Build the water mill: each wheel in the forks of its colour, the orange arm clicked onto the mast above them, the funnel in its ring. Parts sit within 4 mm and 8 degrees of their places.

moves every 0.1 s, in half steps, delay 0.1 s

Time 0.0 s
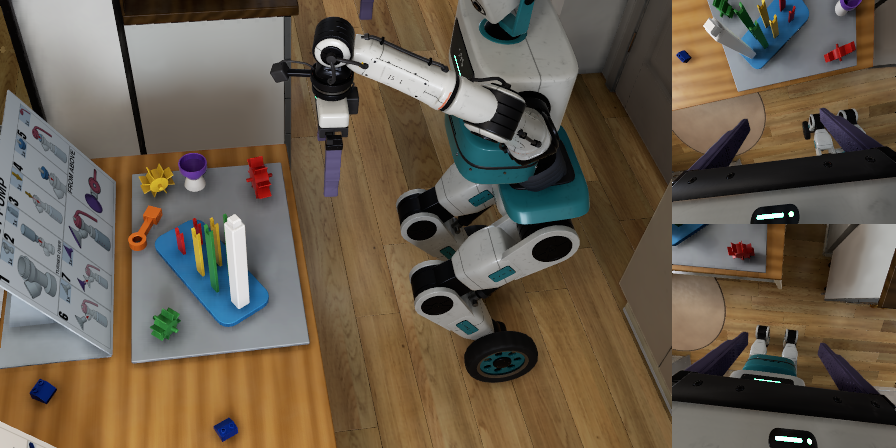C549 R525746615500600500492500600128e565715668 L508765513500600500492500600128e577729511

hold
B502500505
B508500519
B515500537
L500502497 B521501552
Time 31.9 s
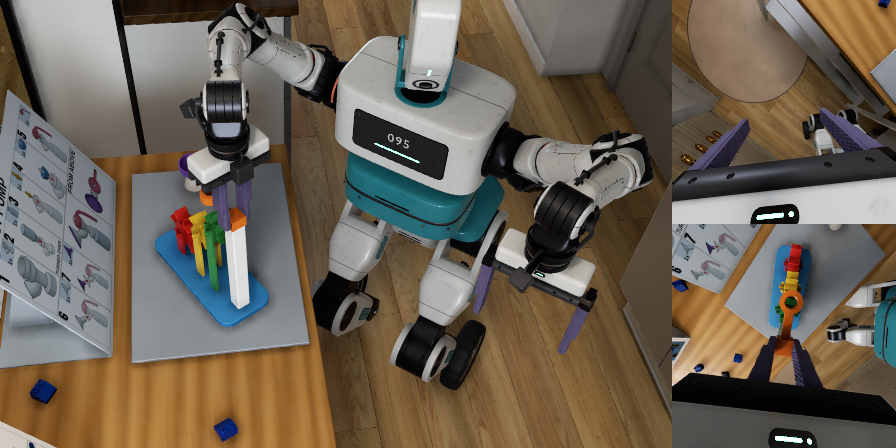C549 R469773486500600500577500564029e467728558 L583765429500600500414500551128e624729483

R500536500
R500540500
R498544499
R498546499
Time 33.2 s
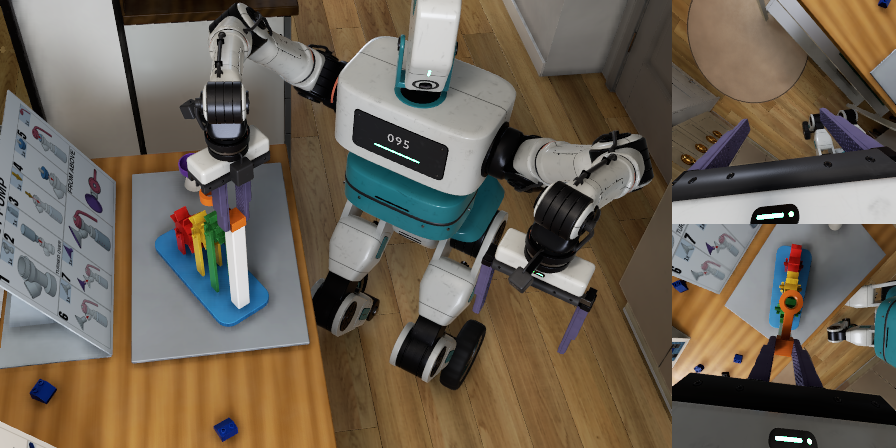C549 R469773486500600500577500564029e467728558 L582765429500600500414500551128e624729483

hold
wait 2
R500500500500500500519
R500504500
hold
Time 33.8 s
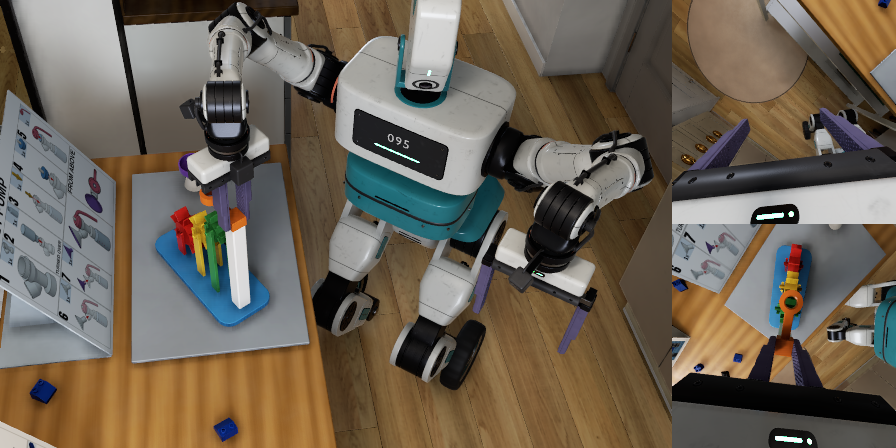C549 R469773486500600500577500564029e467728558 L582765429500600500414500551128e624729483

hold
hold
hold
hold
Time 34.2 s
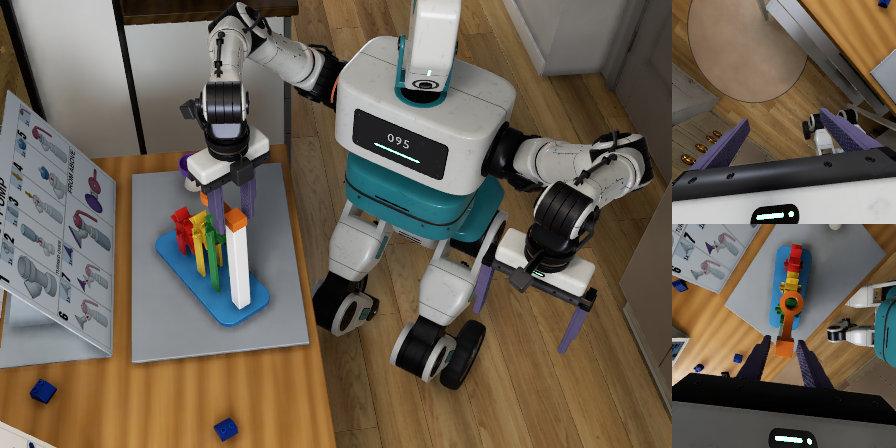C549 R469773486500600500577500564048e467728558 L582765429500600500414500551128e624729483

hold
R499484502
R491468508500500500538
R465474537502502501500
R440492568503502502500
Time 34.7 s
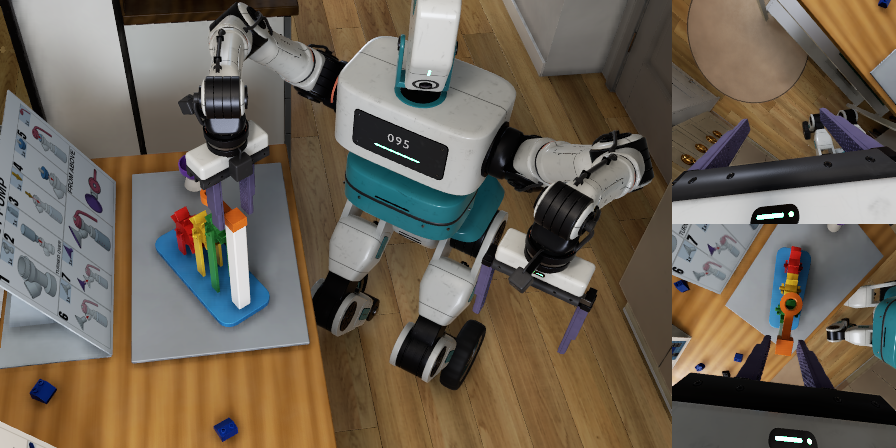C549 R468770487500600500577500564048e468727558 L583765429500600500414500551128e624729483

R429518589505504504500e446492587
R434538600506508505500e443498597
R441552603508510506500e446506597
R446558604510510507500e451516593
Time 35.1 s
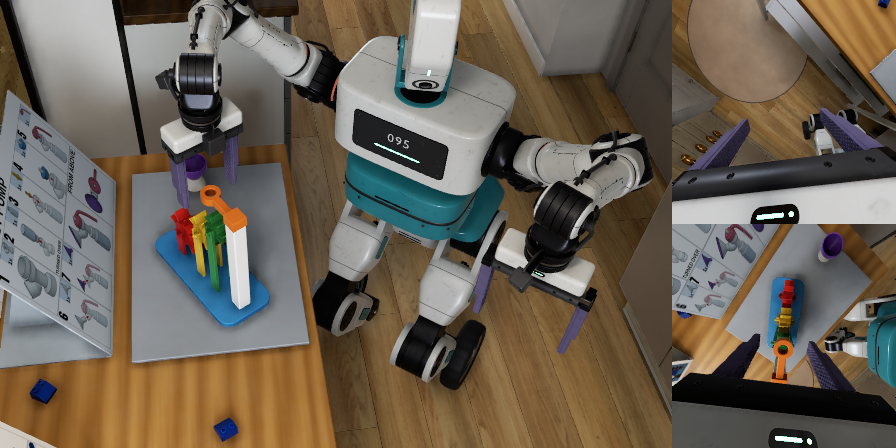C549 R456772502498600502578500562086e457726575 L582765429500600500414500551128e624729483

R454560606511510506500e452528589
R463562607511510506500e450544585
R468564608511510506500e454550583
R472566609511510506500e453564580
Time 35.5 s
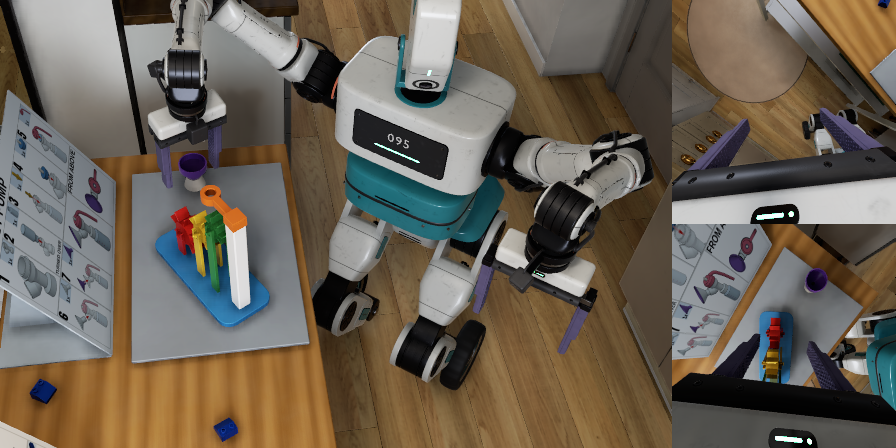C549 R444786528493599510584500555086e446732595 L583765429500600500414500551128e624729483

R479570609511510506500e459572579
R487574605511508506500e462586571
R493574597509506504500e467596565
R496574586508506503500e476598557
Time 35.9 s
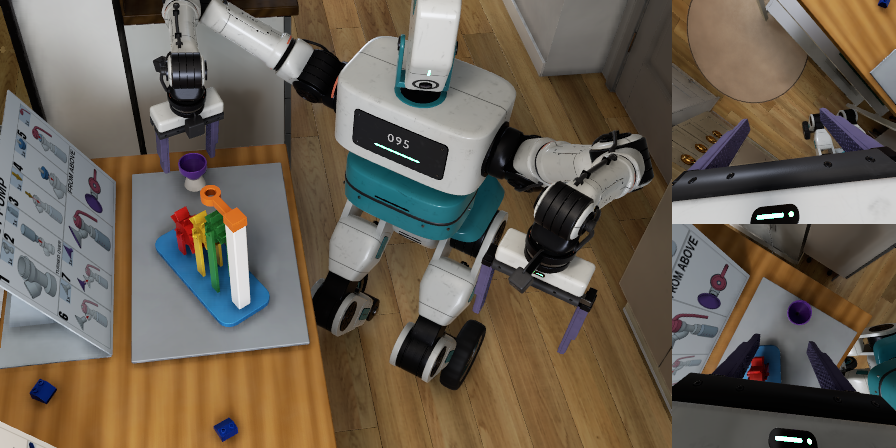C549 R439802551490598517587500549086e437748613 L582765429500600500414500551128e624729483

R498560560506506502500
R499542532
R500520513
R500506503503500500500
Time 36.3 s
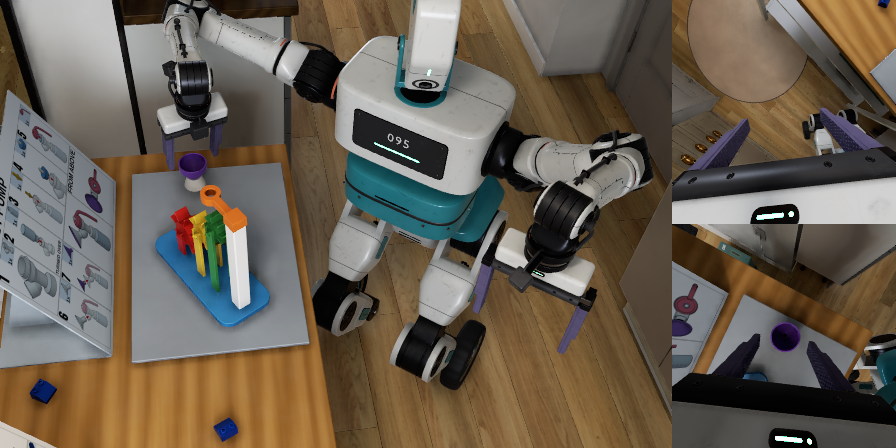C549 R439815565489597521589501546086e433765623 L582765429500600500414500551128e624729483

hold
hold
R499514504
R496530509
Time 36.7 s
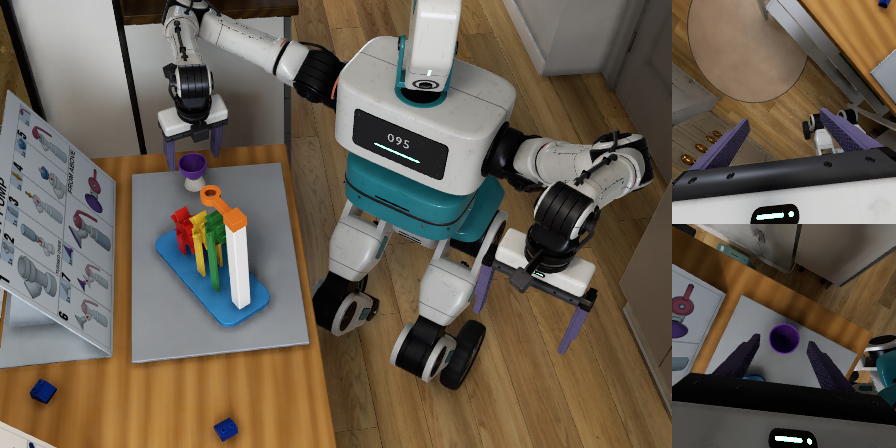C549 R439815565489597522589500546086e433765623 L582765429500600500414500551128e624729483

R494538511
R496536509500500500470
R498522506
R499510502
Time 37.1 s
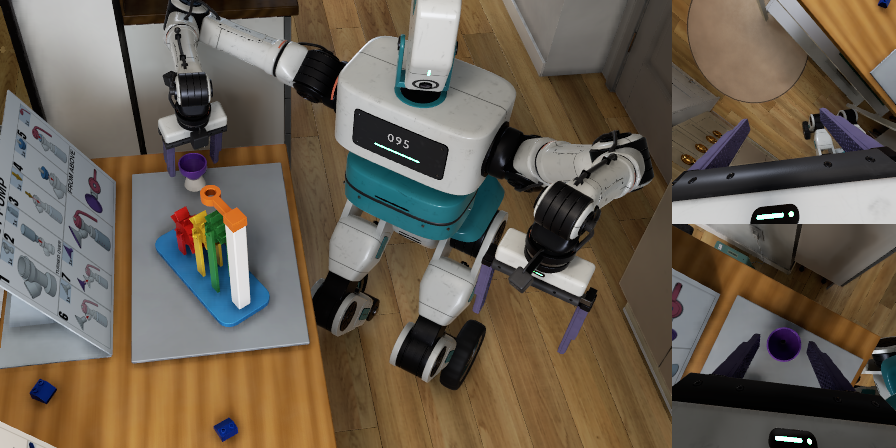C549 R438822567489597522589500546086e433770626 L582765429500600500414500551128e624729483

hold
hold
hold
hold
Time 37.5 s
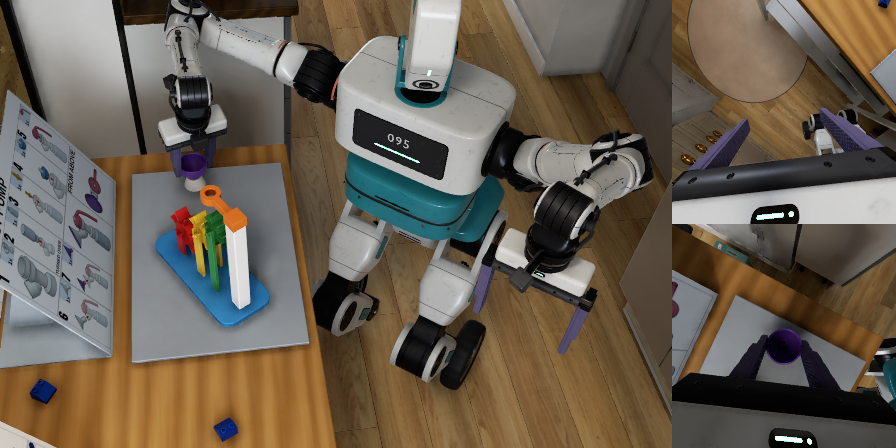C549 R438824567489597522589500546059e433771626 L582765429500600500414500551128e624729483

R500500500500500500495
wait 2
R500484500
R500468500
R500460500
R502454497e504472495
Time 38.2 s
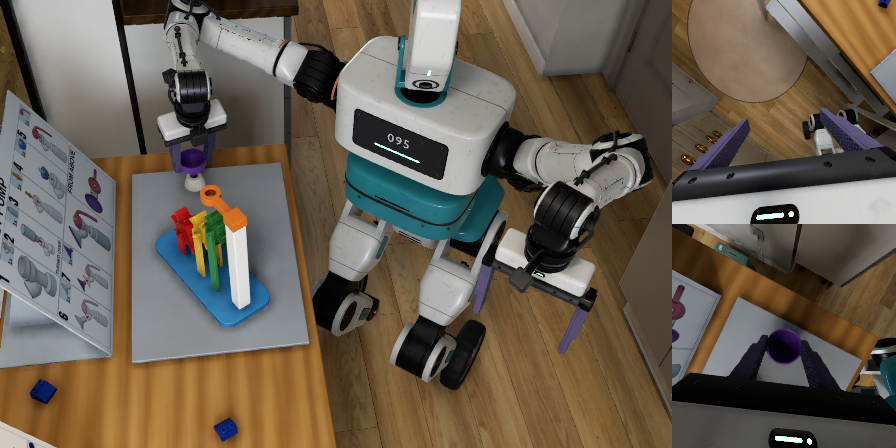C549 R438820567489597522589500546059e433770626 L582765429500600500414500551128e624729483

R504430488500494500500e511440486
R506402475500488500500e519410477
R512392457500476500500e526400462
R517394440500462500500e528406449
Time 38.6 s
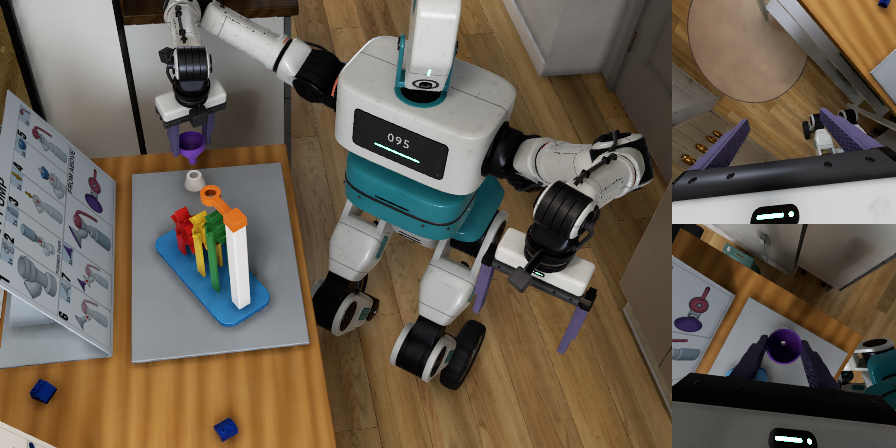C549 R439802564488597521586500552059e435758623 L582765429500600500414500551128e624729483

R518400429500452500500e530416440
R521406421500446500500
R523414415499442502500
R523422412499440502500
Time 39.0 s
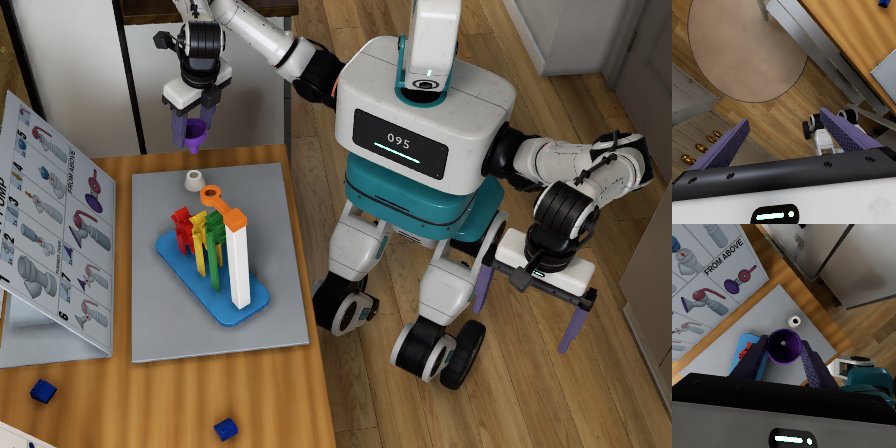C549 R443780547481597515561499579059e442739610 L582765429500600500414500551128e624729483

R523428408500440500500
R525432402498440499500e539460427
R529438397497442500500
R531444394499446502500
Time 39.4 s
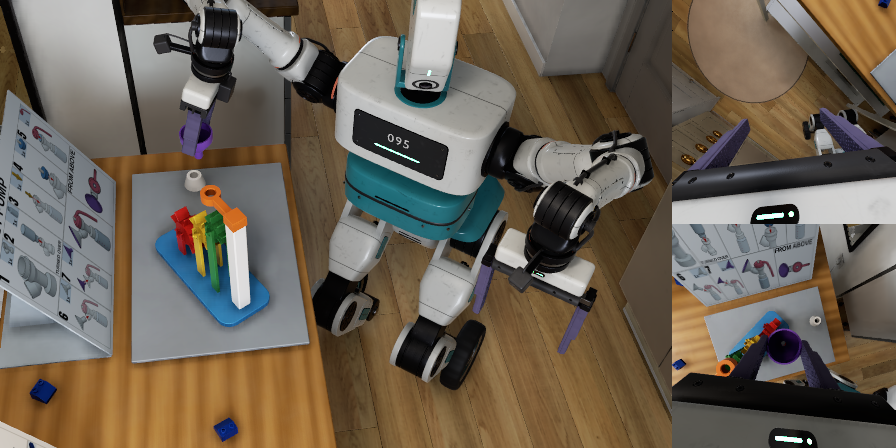C549 R449765527477597505520499598059e449729593 L582765429500600500414500551128e624729483

R531458391499454502500e556472417
R528474394499462502500e559478424
R523490422499474502500
R513504452497486500500
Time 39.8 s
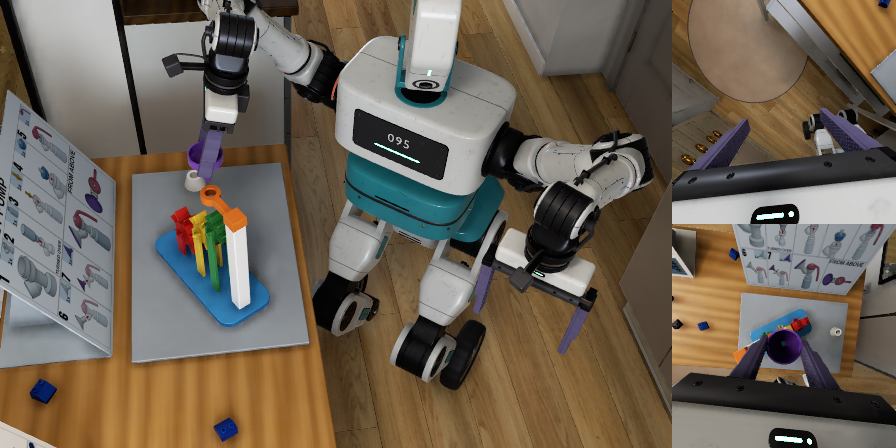C549 R456757504476597498488499599059e461723575 L583765429500600500414500551128e624729483

R504506478
hold
R500500500500500500500
hold
R499502502
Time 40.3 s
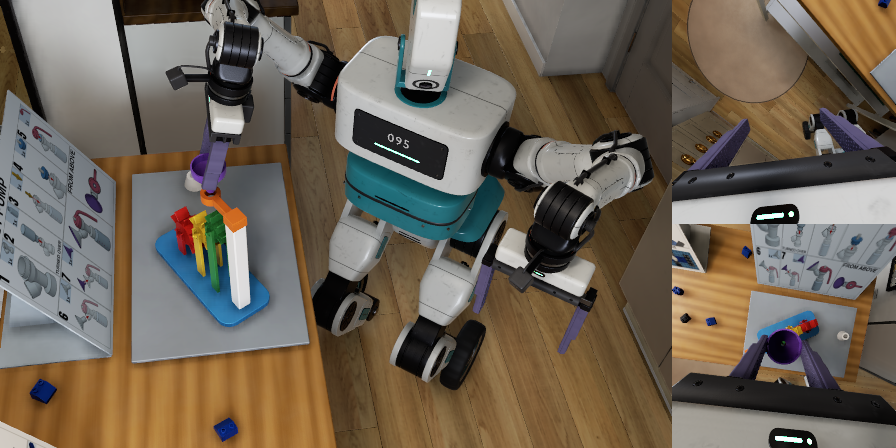C549 R457757500476597496484500599059e463723570 L582765429500600500414500551128e624729483

R499512502
R496522502
R496528502
R499530502
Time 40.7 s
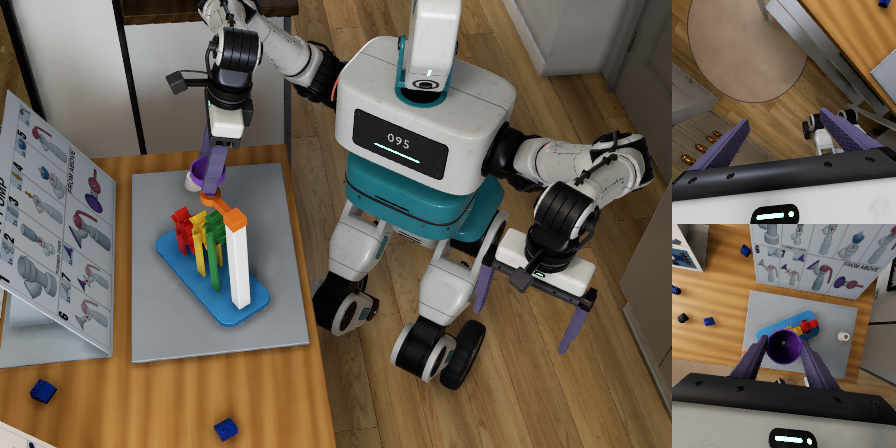C549 R456761500476597496484500599059e462724571 L582765429500600500414500551128e624729483

R500524500
R500516500500500500519
R500508500
hold
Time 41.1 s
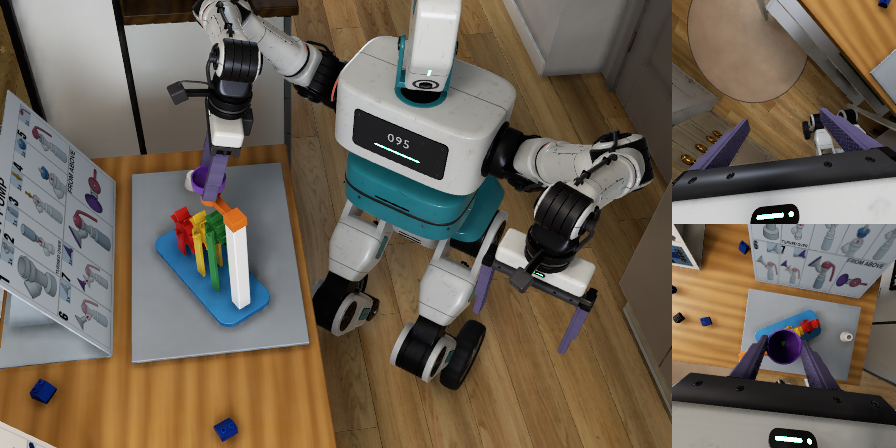C549 R456765500476597496484500599059e459726572 L583765429500600500414500551128e624729483

hold
hold
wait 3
R504486501
R509468502500500500522
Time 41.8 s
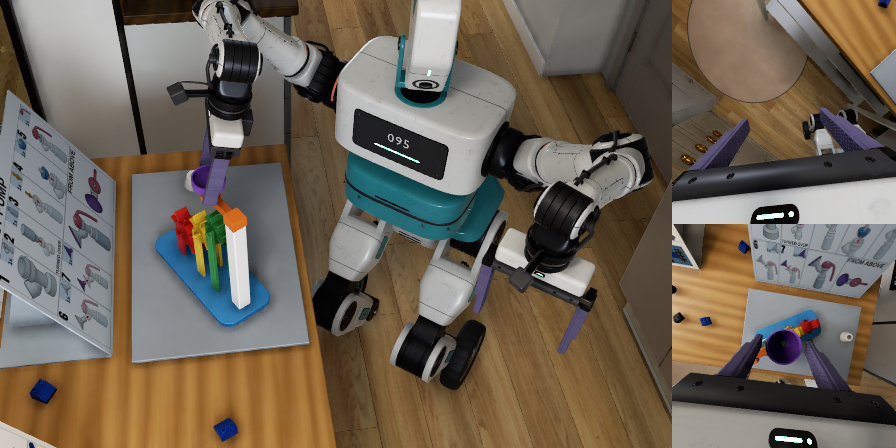C549 R456765500476597496484500599078e459726572 L582765429500600500414500551128e624729483

R514442508501500496500e530482493
R515426516502500491500e539476494
R508432543502500484500e536468519
R496454569504500478500e528464550
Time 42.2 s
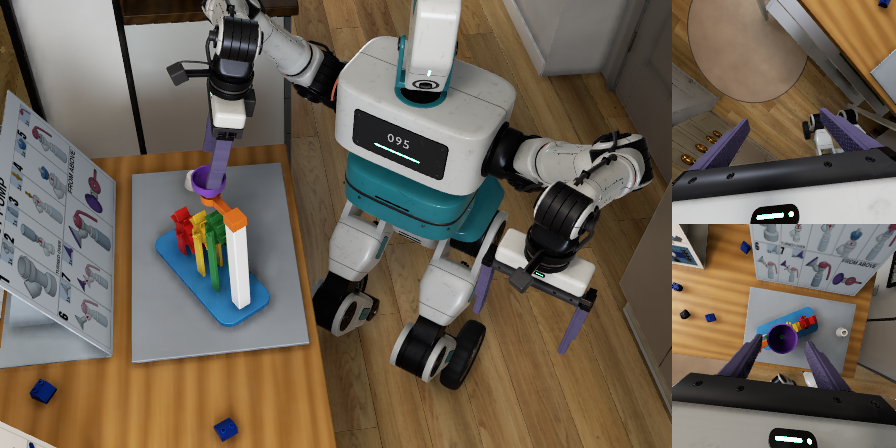C549 R459756501479598497484500599078e465722571 L582765429500600500414500551128e624729483

R481482583505500476500e501476570
R476506579504500478500e475494571
R479516559502500484500e471506556
R486512539502500491500
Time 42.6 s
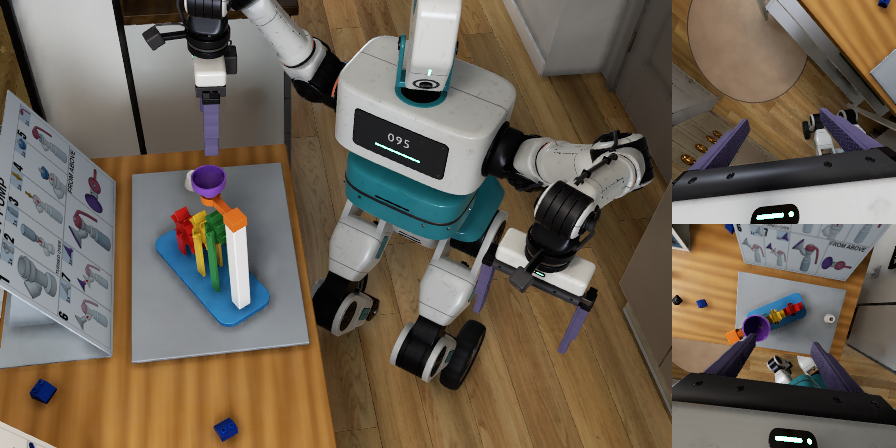C549 R456749518496600499484500599100e465717584 L582765429500600500414500551128e624729483

R494506518
hold
hold
hold
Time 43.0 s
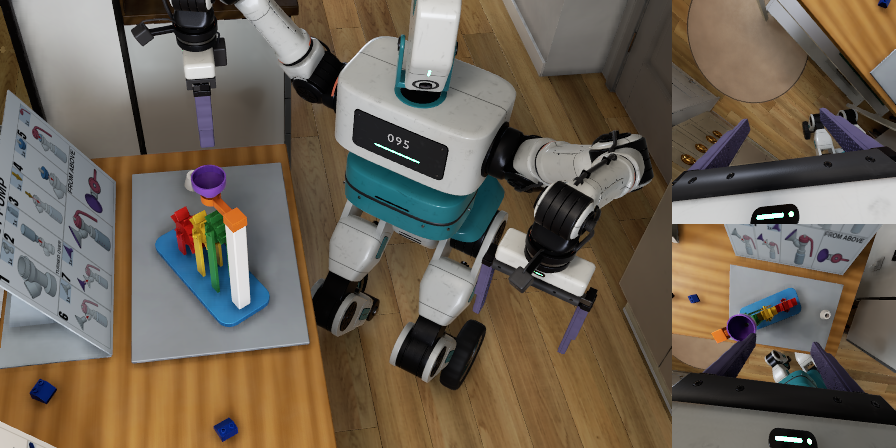C549 R454751523500600499484501599100e462719589 L582765429500600500414500551128e624729483

hold
hold
hold
hold
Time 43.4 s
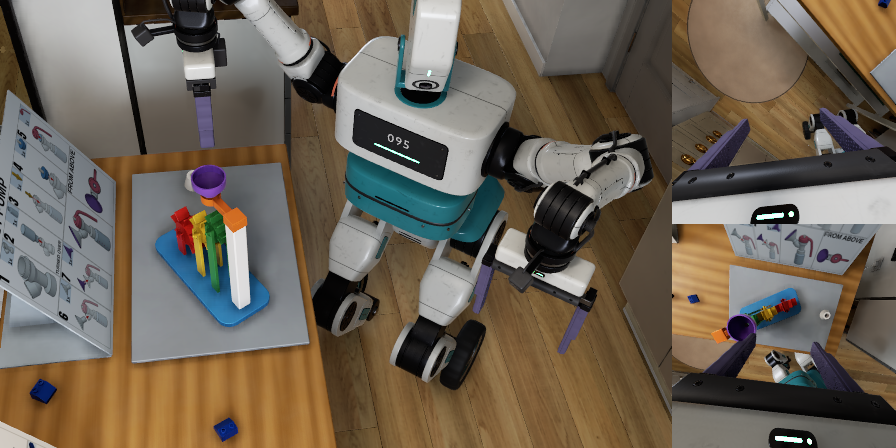C549 R454751523500600500484500599100e462719589 L582765429500600500414500551128e624729483

hold
hold
hold
hold
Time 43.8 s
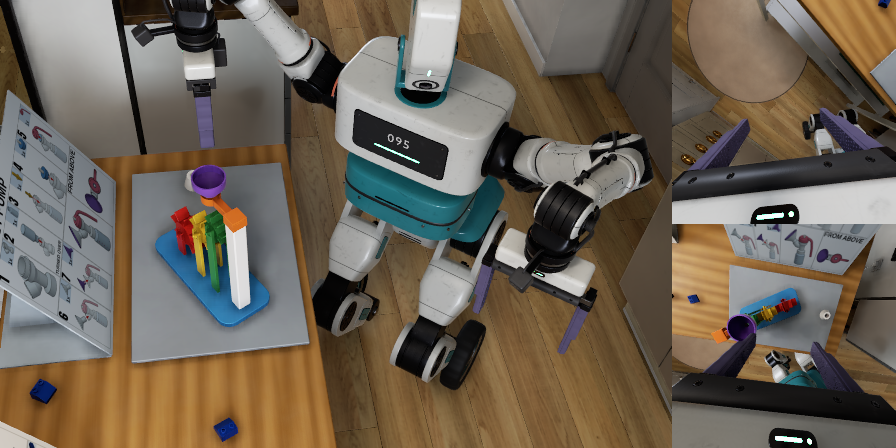C549 R454751523500600500484500599100e462719589 L582765429500600500414500551128e624729483

done
